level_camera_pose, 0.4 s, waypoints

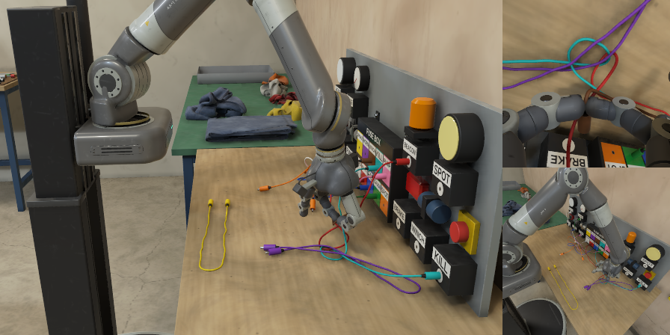R 192 488 1055, 17 96 23, -51 -11 85, 0, tips 0 -14 158, 30 95 177, 0 9 159, -30 95 176. Base. Camera 573, 0 32 95, 100 1 0
R548622514517596523449489585000t500500500i500500500m500500500r500500500 B500500500

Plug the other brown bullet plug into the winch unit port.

R560631500528594517477490597000t500509495m500485492
